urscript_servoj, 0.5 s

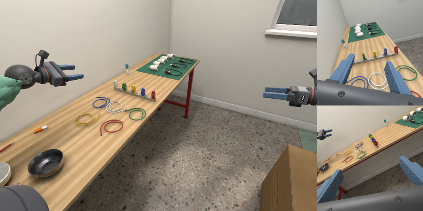R joints 51 36 -38 94 -64 59 -38, 859 -89 1065, 10 97 -20, 96 -15 -24, 110. L joints -47 59 63 122 83 -34 152, 579 707 1104, 96 -11 -25, -20 -90 -38, 60. Torso joints 629. Camera 136 44 1405, 72 38 -58, 46 -89 0
servoj([0.8939, 0.6237, -0.6586, 1.6334, -1.1224, 1.0363, -0.6621]) # right
rq_move(0) # right
servoj([-0.8212, 1.0310, 1.0980, 2.1259, 1.4402, -0.5981, 2.6603]) # left
rq_move(117) # left
set_torso([0.629])

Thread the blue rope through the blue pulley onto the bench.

servoj([0.8944, 0.6244, -0.6583, 1.6355, -1.1223, 1.0359, -0.6608]) # right
servoj([-0.7022, 1.1921, 0.7906, 2.0165, 0.9477, -0.3392, 2.7336]) # left
